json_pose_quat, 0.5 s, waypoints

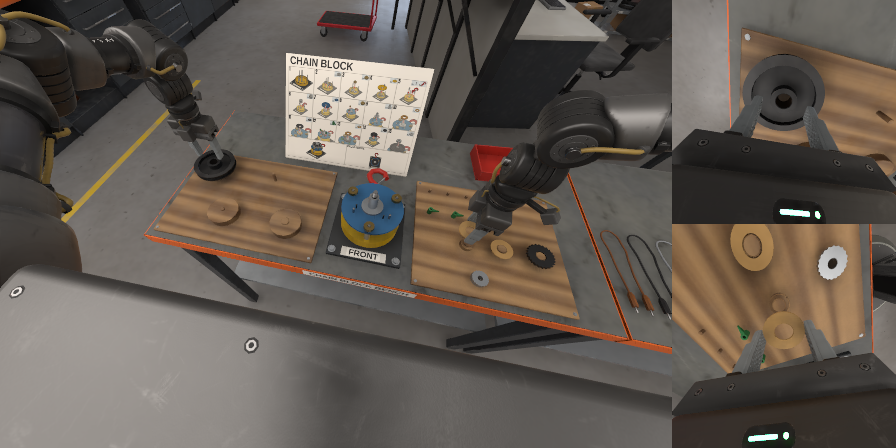R 467 -259 83, 1 0 -100, -98 20 -1, 55. L 599 506 75, 0 0 -100, -3 -100 0, 58. Base. Camera 117 12 588, 51 10 -86, 19 -98 0
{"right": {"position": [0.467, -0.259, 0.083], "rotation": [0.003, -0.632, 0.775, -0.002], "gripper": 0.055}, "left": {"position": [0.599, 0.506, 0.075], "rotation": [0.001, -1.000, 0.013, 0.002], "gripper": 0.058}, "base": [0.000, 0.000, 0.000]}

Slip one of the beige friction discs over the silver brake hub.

{"right": {"position": [0.478, -0.087, 0.173], "rotation": [0.001, -0.632, 0.775, -0.001], "gripper": 0.043}, "left": {"position": [0.599, 0.507, 0.074], "rotation": [0.000, -1.000, 0.013, 0.002]}}
